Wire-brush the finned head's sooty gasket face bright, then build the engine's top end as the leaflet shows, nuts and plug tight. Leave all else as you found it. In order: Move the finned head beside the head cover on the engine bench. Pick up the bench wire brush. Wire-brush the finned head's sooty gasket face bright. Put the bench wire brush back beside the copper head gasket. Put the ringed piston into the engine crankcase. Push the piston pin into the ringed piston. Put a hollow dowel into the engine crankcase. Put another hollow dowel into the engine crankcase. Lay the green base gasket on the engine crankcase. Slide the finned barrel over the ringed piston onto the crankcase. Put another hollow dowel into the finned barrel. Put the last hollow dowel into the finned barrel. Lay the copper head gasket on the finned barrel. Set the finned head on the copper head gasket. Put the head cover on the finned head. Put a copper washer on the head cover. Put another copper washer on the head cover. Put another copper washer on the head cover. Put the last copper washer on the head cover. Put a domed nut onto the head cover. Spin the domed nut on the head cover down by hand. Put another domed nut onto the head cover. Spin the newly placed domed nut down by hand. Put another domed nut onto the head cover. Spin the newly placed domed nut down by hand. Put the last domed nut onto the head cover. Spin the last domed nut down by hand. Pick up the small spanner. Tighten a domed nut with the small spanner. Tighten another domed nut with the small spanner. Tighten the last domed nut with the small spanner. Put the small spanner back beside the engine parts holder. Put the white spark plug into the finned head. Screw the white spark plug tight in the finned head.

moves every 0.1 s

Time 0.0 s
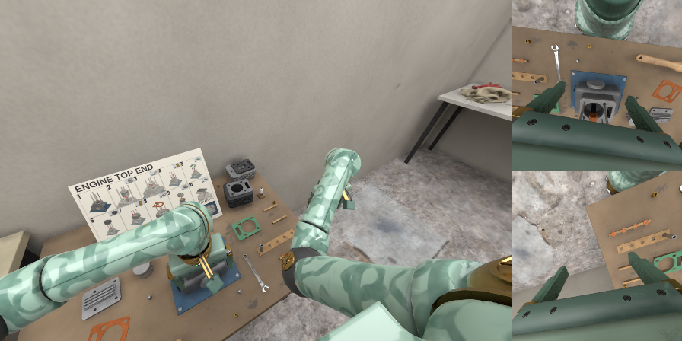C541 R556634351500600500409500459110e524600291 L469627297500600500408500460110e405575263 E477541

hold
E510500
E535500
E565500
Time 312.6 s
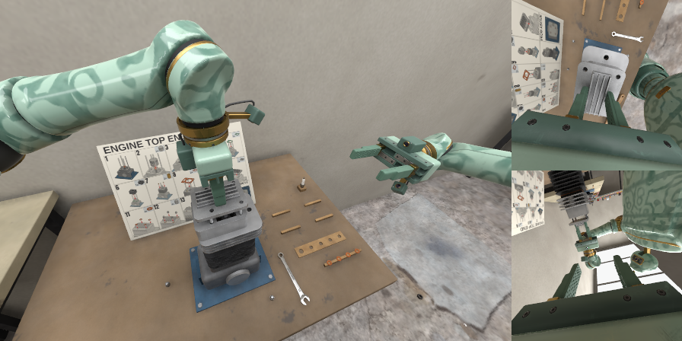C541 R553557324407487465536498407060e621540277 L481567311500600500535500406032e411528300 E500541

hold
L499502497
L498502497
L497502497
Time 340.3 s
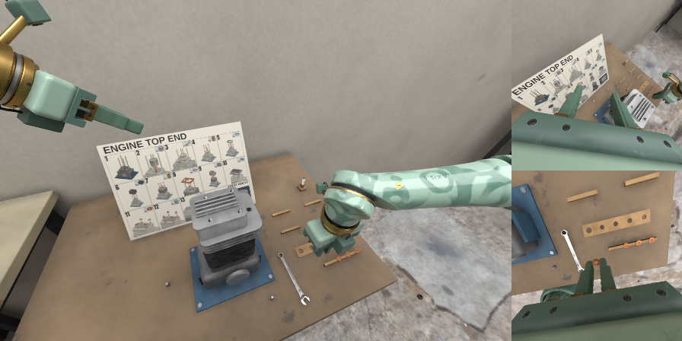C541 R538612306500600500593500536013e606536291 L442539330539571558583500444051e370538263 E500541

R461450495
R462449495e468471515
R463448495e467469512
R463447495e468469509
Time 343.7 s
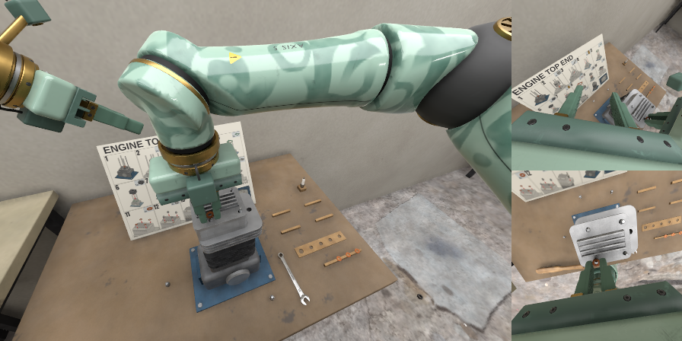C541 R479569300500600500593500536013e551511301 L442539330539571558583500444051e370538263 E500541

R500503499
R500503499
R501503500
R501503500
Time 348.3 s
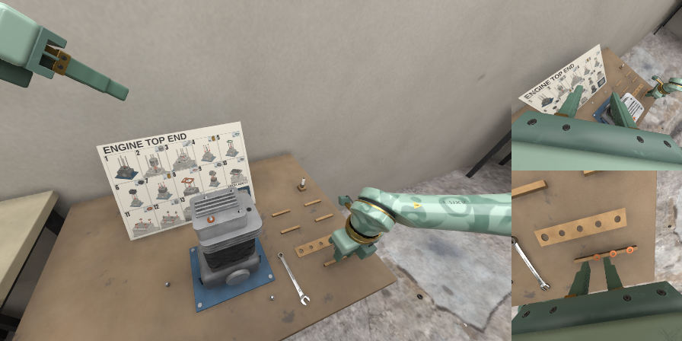C541 R559631310500600500594500535026e618546280 L442524330539571558583500444051e373531269 E500541

R500500500
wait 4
R500500499
R501502499
R501503499
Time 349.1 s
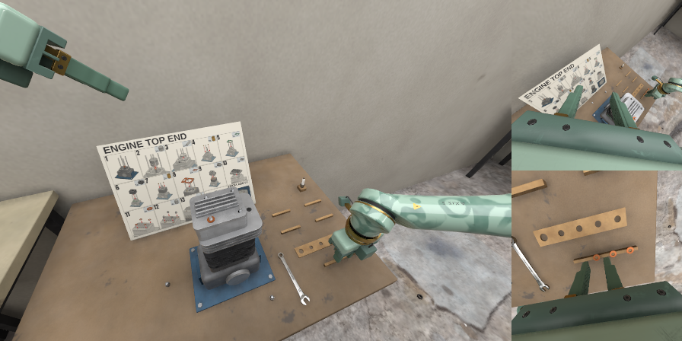C541 R559632310500600500594500535026e618546280 L442524330539571558583500444051e373531269 E500541

R501504500
R500504500
R500504499499499500500
R500503499
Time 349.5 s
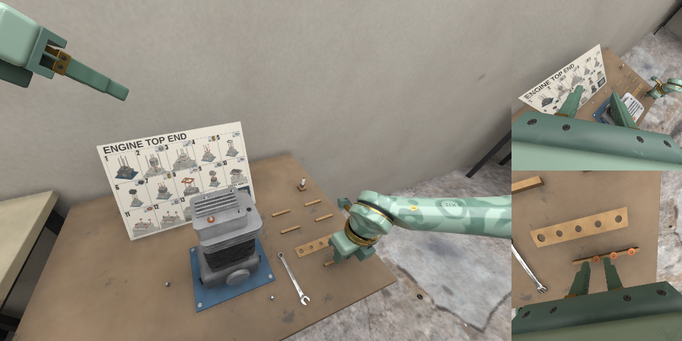C541 R559634310500600499593500536026e618547280 L442524330539571558583500444051e373531269 E500541

R501504500500500500500
R500504500
R500504499
R500504500
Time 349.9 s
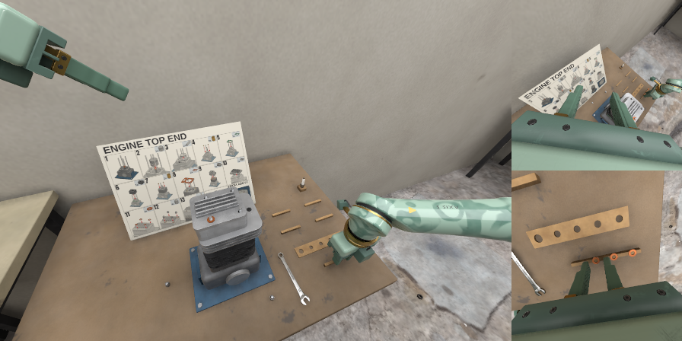C541 R559635310500600500593500536026e617548280 L442524330539571558583500444051e373531269 E500541

R500503500
R500502500
R500502499
R500503499
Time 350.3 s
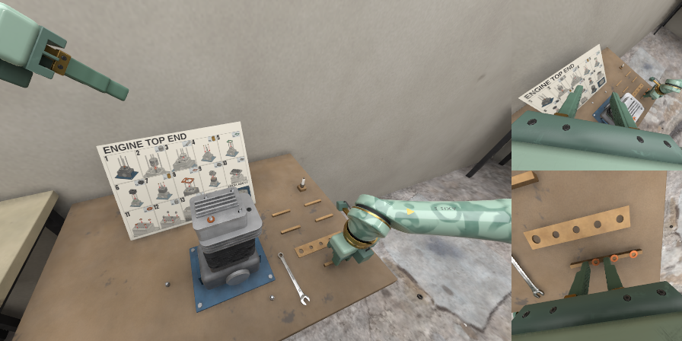C541 R560636310500600500593500536026e617549280 L442524330539571558583500444051e373531269 E500541

R500503499
R500500500
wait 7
R500500500500500500474
hold
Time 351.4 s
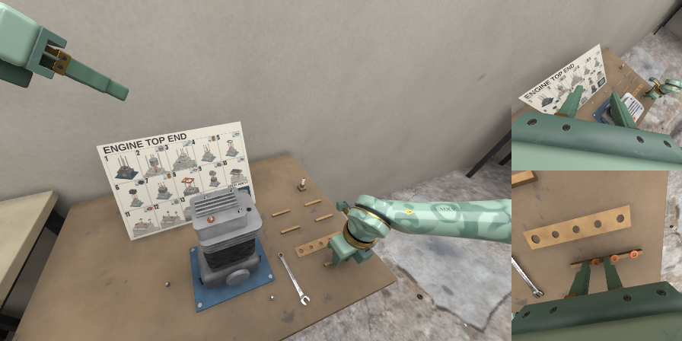C541 R560637310500600499593500536015e617549280 L442524330539571558583500444051e373531269 E500541

hold
hold
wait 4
R500492499
R499484499500499500500
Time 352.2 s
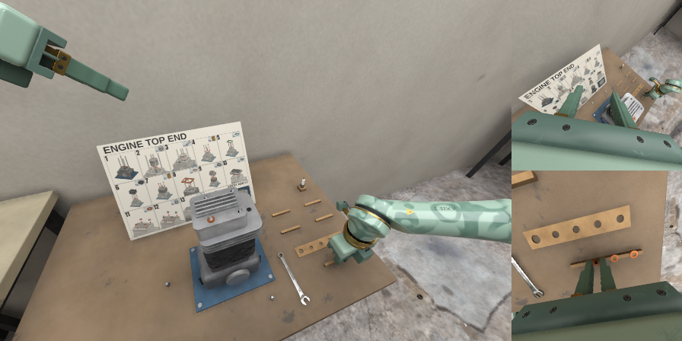C541 R560637310500600499593500536013e617549280 L442524330539571558583500444051e373531269 E500541

R492473500499492500500
R484466502498483500500
R473461503496472500500
R465459503495464501500
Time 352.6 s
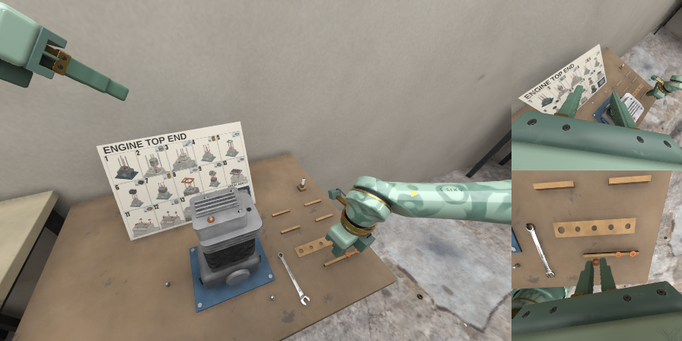C541 R553623311500600497583502556013e614542284 L442524330539571558583500444051e373531269 E500541

R462458503496460501500
R461457503497459502500
R461456503498459502500
R462453503498460503500
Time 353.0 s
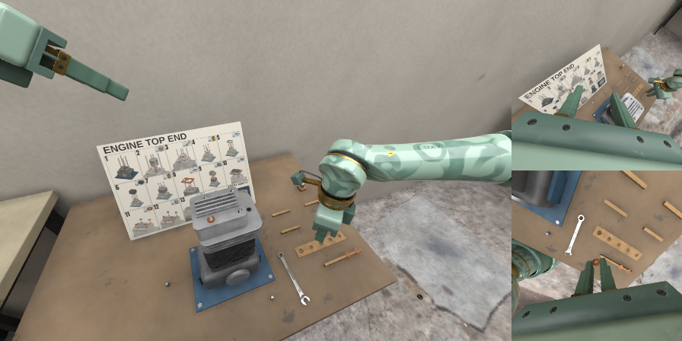C541 R537605312500600492537507593013e602530293 L442524330539571558583500444051e373531269 E500541

R462450502499460503500
R463449501501461503500
R463449500502461502500
R463451500502461502500
